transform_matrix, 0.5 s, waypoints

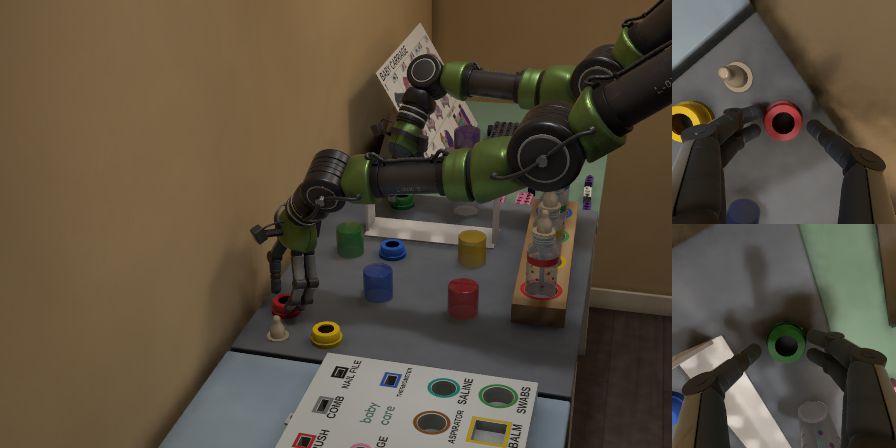R 697 -280 33, 10 -3 -99, -31 -95 0, 50, tips 0 -34 146, 12 33 147, -12 33 147. L 791 157 33, 16 18 -97, 74 -67 0, 50, tips 0 34 146, 12 -33 147, -12 -33 147. Base. Camera 285 1402 831, 28 -85 -45, -96 -29 -5
right matrix: 0.947 -0.306 0.098 0.697 -0.305 -0.952 -0.028 -0.280 0.102 -0.004 -0.995 0.033; gripper: 0.050; thumb: 0.000 -0.034 0.146; index: 0.012 0.033 0.147; middle: -0.012 0.033 0.147
left matrix: 0.652 0.741 0.161 0.791 0.719 -0.671 0.179 0.157 0.241 -0.001 -0.971 0.033; gripper: 0.050; thumb: 0.000 0.034 0.146; index: 0.012 -0.033 0.147; middle: -0.012 -0.033 0.147
base: 0.000 0.000 0.000

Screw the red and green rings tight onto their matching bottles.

right matrix: 0.947 -0.306 0.099 0.697 -0.305 -0.952 -0.026 -0.280 0.103 -0.006 -0.995 0.025
left matrix: 0.652 0.741 0.162 0.791 0.719 -0.671 0.179 0.157 0.241 0.000 -0.970 0.026; middle: -0.012 -0.034 0.146
